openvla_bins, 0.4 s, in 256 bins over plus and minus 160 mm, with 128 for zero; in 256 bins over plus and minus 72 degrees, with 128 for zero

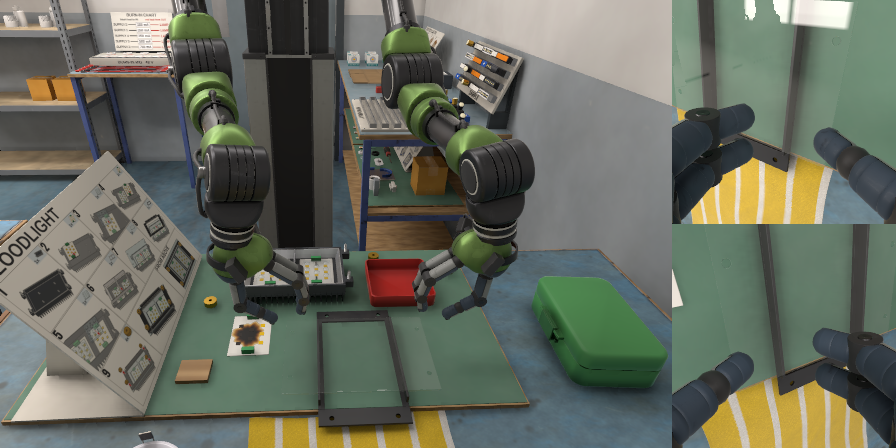R -81 132 675, 49 74 46, 87 -45 -21, 35, tips 0 -27 145, 12 25 146, -12 26 146. L 160 128 687, -50 76 42, 86 42 29, 35, tips 0 27 146, 12 -26 147, -12 -26 147. Base. Camera 1347, 1 -87 -50

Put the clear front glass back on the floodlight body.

127 156 144 128 128 128 71 128 128 128 128 128 128 128 128 128 128 157 145 128 128 128 71 128 128 128 128 128 128 128 128 128 128 128 128
